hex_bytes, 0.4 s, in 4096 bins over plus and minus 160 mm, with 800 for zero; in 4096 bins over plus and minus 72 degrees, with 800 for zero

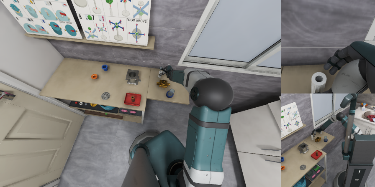R 193 664 538, -42 85 33, 62 0 78, 51, tips 15 13 124, 21 79 125, 4 80 125. Base. Head 61 64. Camera 739, 0 90 44, 100 0 0

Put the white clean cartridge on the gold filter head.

8077F98C78057FF7FB9C180283B8008007C98008017B4800800800800800800
